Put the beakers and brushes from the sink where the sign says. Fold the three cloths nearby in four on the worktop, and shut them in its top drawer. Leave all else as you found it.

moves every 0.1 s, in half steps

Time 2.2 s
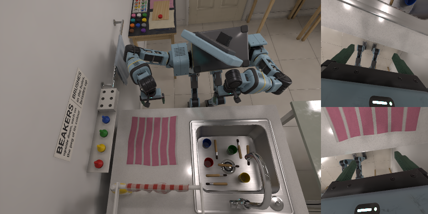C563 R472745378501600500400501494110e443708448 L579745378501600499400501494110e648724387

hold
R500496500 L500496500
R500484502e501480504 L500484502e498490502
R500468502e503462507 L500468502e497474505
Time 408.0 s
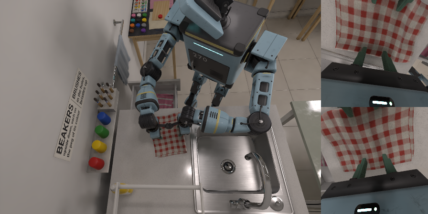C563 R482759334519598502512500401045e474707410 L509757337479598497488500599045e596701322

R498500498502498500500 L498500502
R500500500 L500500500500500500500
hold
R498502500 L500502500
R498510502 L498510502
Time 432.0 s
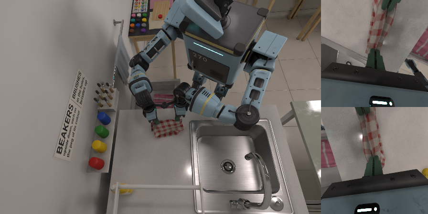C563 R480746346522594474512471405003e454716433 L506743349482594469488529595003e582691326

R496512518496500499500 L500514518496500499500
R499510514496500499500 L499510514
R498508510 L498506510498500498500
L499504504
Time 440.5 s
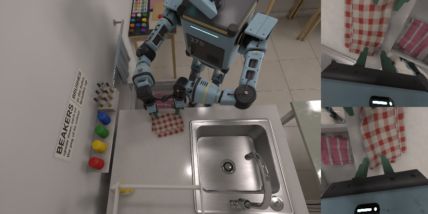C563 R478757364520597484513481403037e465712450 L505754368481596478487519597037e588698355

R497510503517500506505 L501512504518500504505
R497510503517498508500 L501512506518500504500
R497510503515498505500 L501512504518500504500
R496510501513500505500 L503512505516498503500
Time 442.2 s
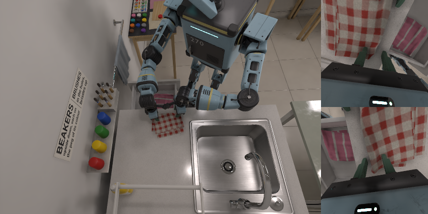C563 R477766365514599502514500401042e475708442 L506763370478597496486500599042e593705354

L500506500
R500504500 L500506500
hold
hold
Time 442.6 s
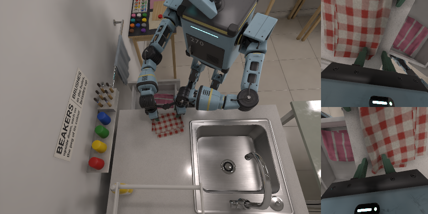C563 R477767366514599502514500401042e475709442 L506764370478597496486500599042e593705355

hold
R500500492 L501500494
R501500486 L502500488
R502502488 L502502488
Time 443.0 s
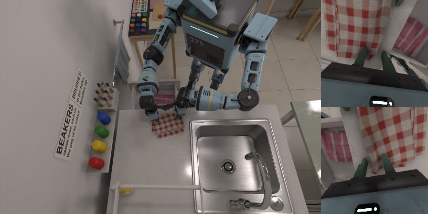C563 R477767364514599502514500401042e477707440 L506764368478597496486500599042e594705354

R501504496 L501504496
R498504500
R498506500 L498504502
hold
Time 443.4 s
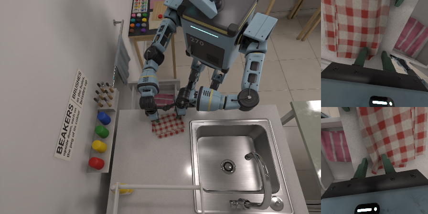C563 R478767363514599502514500401042e478707439 L506764368478597496486501599042e594706355

L500504498
hold
hold
R500488500 L500488500
R500476498 L500474498
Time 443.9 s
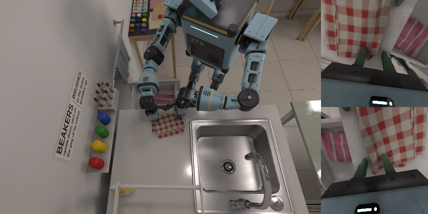C563 R478767364514599502514500401042e478707439 L506764368478597496486501599042e594705354

R499476485 L501476488
R503488478 L502488480
R504502482 L504504482
R501510494 L502510492
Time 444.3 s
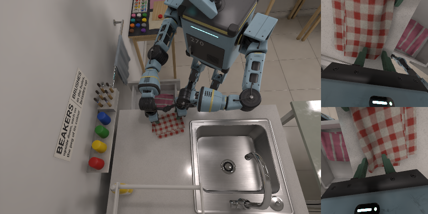C563 R478764360514599502514500401042e484701435 L507761365478597497486500599042e595704354

R498512500 L500516500
R498514502 L498514502e498500500
R500514500 L500514502
R500514498 L500512500
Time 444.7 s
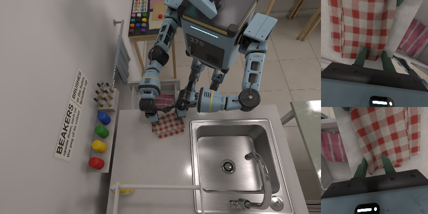C563 R478767360514599502514500401042e485702434 L506764365478597496486500599042e595705354

L502508500
R500504500
L500504500
hold
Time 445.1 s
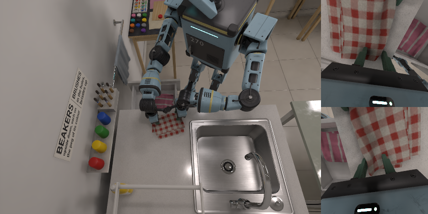C563 R478767360514599502515500401042e487702434 L506764365477597496486501599042e595705354

R500504500500500500496 L500504498502500500496
R500504498e513492495
R500502498500500500493e527482487 L501504496500500498495
R500502498502500500495e527484487 L501504494
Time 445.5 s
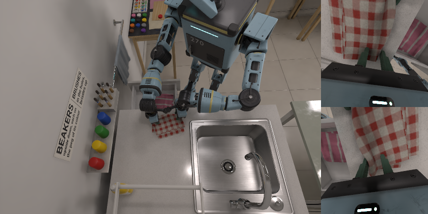C563 R478767360514599501515499401033e489700433 L507764364478597496486500599033e595705354

R500502500502500500493e519492490 L501504496500500500495
Re509498496 L501504494
hold
L501504496
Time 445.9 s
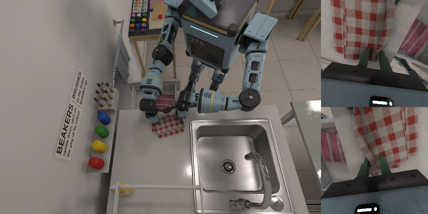C563 R478767360514599502515500401028e492699431 L507764364478597496486500599028e595705354

hold
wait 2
R500502500500502500493 L500504498500500500493
hold
R500504502500500500493 L500504498500500498493
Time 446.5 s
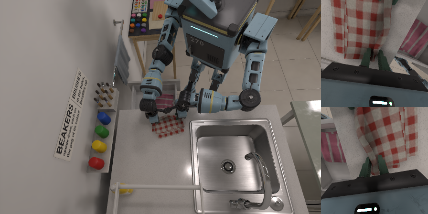C563 R478767360514599502514500401021e492699431 L507764364477597496486501599021e595705354

L500504498502500498493
R498504502500500500494e504498499
Re511494496 L500504498500498500494
R500504500502500500496
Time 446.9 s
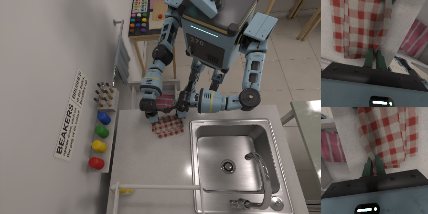C563 R478767360514599502514500401011e492699432 L506764364478597497486500599010e595704354

L502506498500500500497
R498504500500500500497
L502508498500500498497
R498502500500500500497
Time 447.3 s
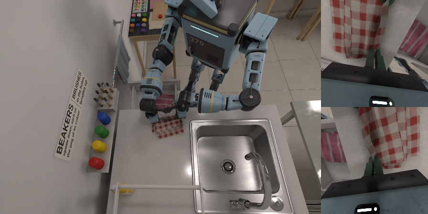C563 R478767360514599502514500401004e492699431 L506764363477597496486500599006e595704354

hold
hold
R498504500502500500504 L502508498500500498497
L502508498500500498504
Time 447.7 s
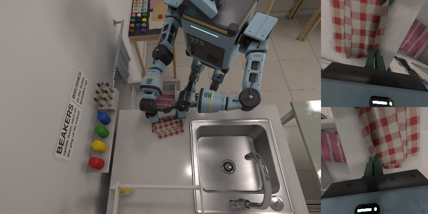C563 R478767360514599502515500401004e492699431 L506764363477597496486500599005e595704354

L502510500502498498504
hold
L502508498500500500500
hold
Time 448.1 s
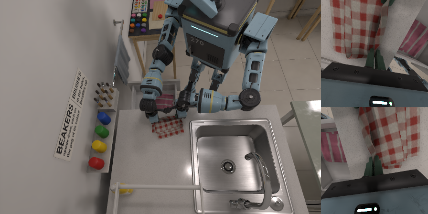C563 R478767360514599502515500401004e492699431 L506764363477597496486500599005e595704354

hold
R498500498498500500500e464520515 L502506500498500498500
R500496500496502499500e434538531 L504502501497500497500
R499492506494502499500 L502498502495500497500
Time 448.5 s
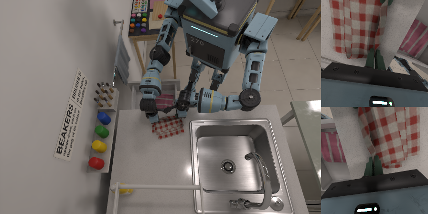C563 R478767360514599500514499401004e485703434 L506764364477597495486502599005e595704354

R498484508492502500500 L502492502493500496500
R500484508492502500500 L501488504490502498500
R501484506490502500500 L501486504490502498500
R501482504490502500500 L501486504492500498500
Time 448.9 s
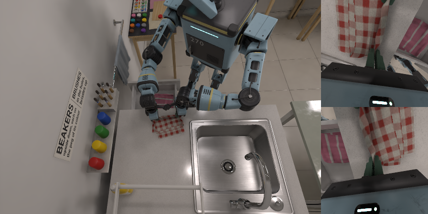C563 R478763361513599493513492401004e474708442 L507761364479597489487509599004e593702354

R499482506490502498500 L499484504492500498500
R499482506492502498500 L499482504490502498504
R498478508494502501500 L499478506492502498500
R498470512494502501500 L498472510494502499500
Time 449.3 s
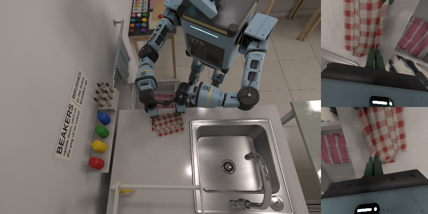C563 R478759362513598487511485402004e469710446 L506757365480596483488515598004e592700354

R497466516 L495466513496502501500
R496464518498502500500 L495462515
R497462516498502502500 L495460515498502502500
R497462516 L495460513
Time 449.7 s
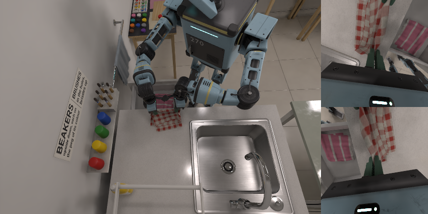C563 R477752365513598484509483402004e463709450 L506750368479596481489517598004e590696354

R497460516498500502500 L495460513498502502500e490474500
R496460518498502502500 L495460513
R496462518 L495462515498502502500
R494462517498502500500 L495460513
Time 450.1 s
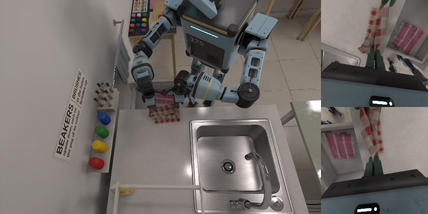C563 R476742369511598482509481402004e460707453 L504740371477595480491519598004e589691354

R495462515498502502500 L495462513498502502500
R495468513498502502500 L496470511
R498478508 L496478507498502500500
R499490504 L497488503498500500500
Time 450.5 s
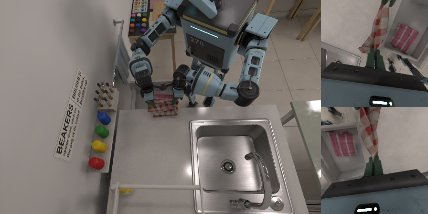C563 R475735371510598480508480402004e457705455 L504733374477595479492520598004e587688354

hold
hold
hold
hold
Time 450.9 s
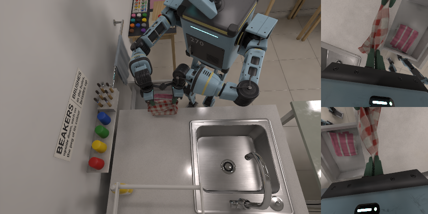C563 R475735371510598481508480402004e457705455 L503733374477595478492520598004e586687354

hold
hold
hold
hold
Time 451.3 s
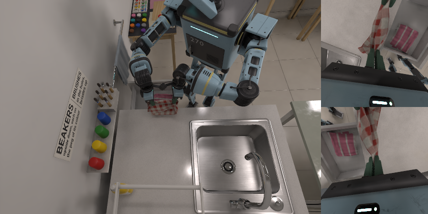C563 R475735371510598481508480402004e457705455 L503733374477595478492520598004e586687354

hold
hold
hold
hold
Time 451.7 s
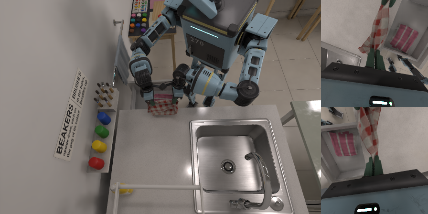C563 R475735371510598481508480402004e457705455 L503733374477595478492520598004e586687354

hold
hold
hold
hold
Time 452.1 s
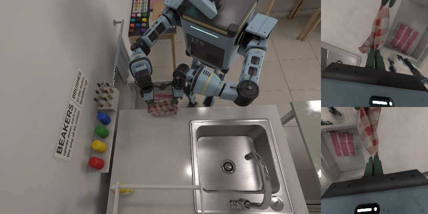C563 R475735371510598481508480402004e457705455 L503733374477595478492520598004e586688354

hold
R494498511500502500500 L494498511500502500500
R488498526500504502500e479500524 L485496523500504502500
R479496543500504502500 L476492538499506504500
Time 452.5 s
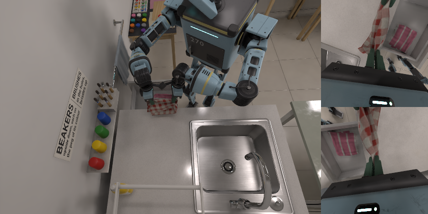C563 R473734374509598480506480402004e455705457 L502732376476595478493520598004e585687355

R475494552500506502500 L469490549499508504500
R472494555500506502500 L468490553499508504500
R472494555499506504500 L468490553499508504500e463490521
R472494555499506504500 L467492550501508504500e463490521
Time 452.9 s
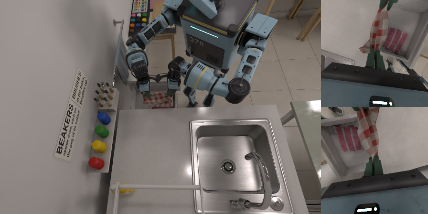C563 R468733384507598479503479402004e448707467 L496731385473594479497521598004e577687359

R472496553500506502500 L468498546499506504500
R470512543500506502500 L470514535499504504500
R469520528 L469524522497502503500
R470534516498500500500 L469536512496502501500
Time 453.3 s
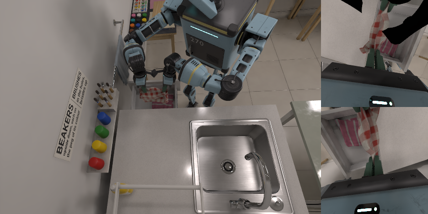C563 R461735395503598478499478402004e443709477 L488733394469593480500522598004e570687363

R468540507496500499500 L470540508
R466544507496500501500 L470542506496500499500
R468542506496500501500 L470540506496500501500
R472542504496500501500 L475540503496500501500
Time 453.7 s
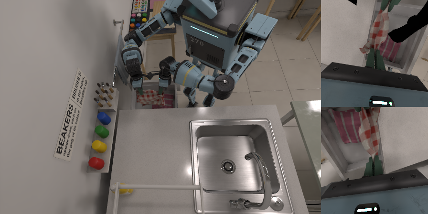C563 R455743396503597476500476403004e442713483 L482740396469592477501524597004e564692367

R478540499496500501500 L480540498
R486540491 L490540492498500500500
R494540482498502500500 L497540485
R501540478496500499500 L500538480498500502500e507512497
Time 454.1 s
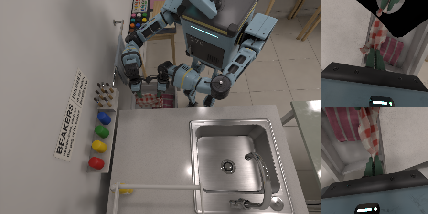C563 R450753395503596474499474403004e443716484 L479750394469592476501526597004e562696369

R501538478 L501538478
R499530484 L499530484498500500500
R498524489 L500522490
R499510494 L499510496
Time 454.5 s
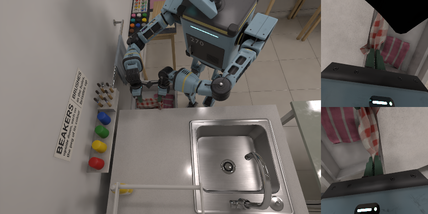C563 R450759391504596472500472404004e445719482 L479757391469592474501527596004e564699369

hold
hold
R500500500
hold
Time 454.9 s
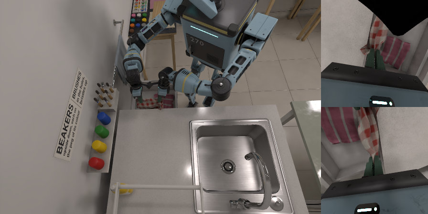C563 R450760391503596472500472404004e445719482 L479757390469592474501527596004e564699369

hold
hold
hold
hold
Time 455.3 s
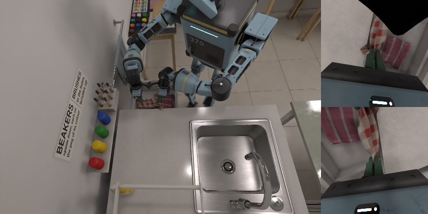C563 R450760391503596472500472404004e445719482 L479757390469592474501527596004e564699369

hold
hold
hold
hold
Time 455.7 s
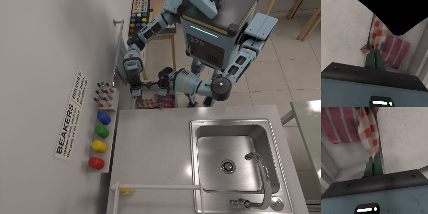C563 R450760391504596472500472404004e445719482 L479757390469592474501527596004e564699369

hold
R500504502 L500504502
R501510506 L501510506
R500518510 L502516511
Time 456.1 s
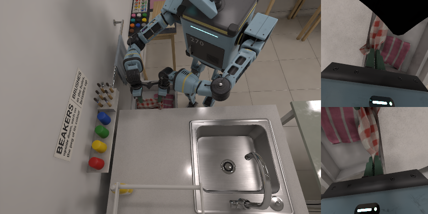C563 R451761391503596472500472404004e445719483 L479759391469592474501527596004e563700369

R499522512 L501520513
R499522512 L499522512500502502500
R499520512 L499522512
R501520513 L501520513498500500500
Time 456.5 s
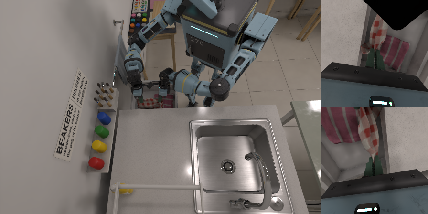C563 R450766394503596472500472404004e445721486 L479763394469591474501527596004e563703370

R501520513498502500500 L501518513
R499518512 L499518512
R500518510498500500500 L499518512498500502500
R500518510 L500518510
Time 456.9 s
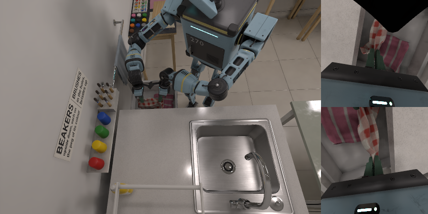C563 R451770397503596471499471404004e445723489 L479767396468591473501529596004e562705372

R500518510498500502500 L500520510
R500520508 L500520508
R501522506498500500500 L501520506498500500500
R499520504 L501520506
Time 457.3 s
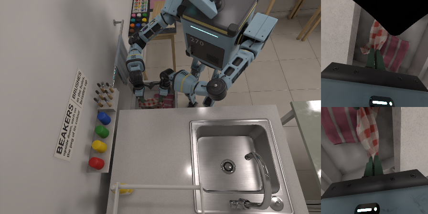C563 R451774398503595470499470405004e446725492 L479771398469591472501530596004e561707374

R499520504 L501520506498500500500
R499520504498500500500 L501520504e495504505
R499520504 L500520502
R500516502 L500516502498500500500
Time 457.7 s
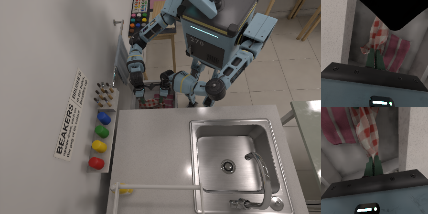C563 R450779399503595469499469405004e446727493 L479776399469591471500530595004e560709375

R500512502 L500512502
hold
hold
hold
hold
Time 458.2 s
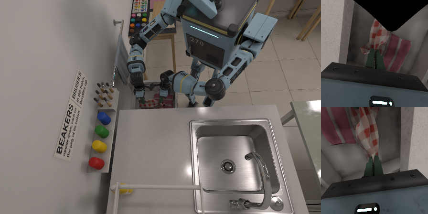C563 R450780399503595469499469405004e446728494 L479777399469590471501531595004e560710376

R502504502498500502500 L502504502
R501506506 L502508502
R500510510498500500500 L501512506498500502500
R501512513 L498514508496500501500
